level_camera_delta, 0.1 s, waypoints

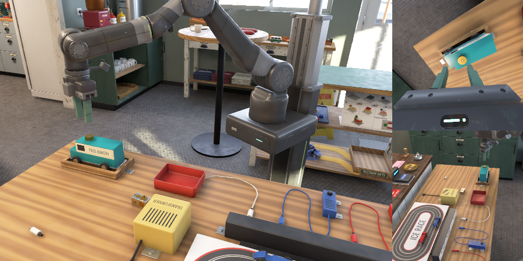R -344 379 884, 0 100 1, 74 0 -68, 44. Base. Camera 547, 1 43 90, 100 -2 0

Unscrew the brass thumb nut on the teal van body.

R505504496499506500500 B500500500
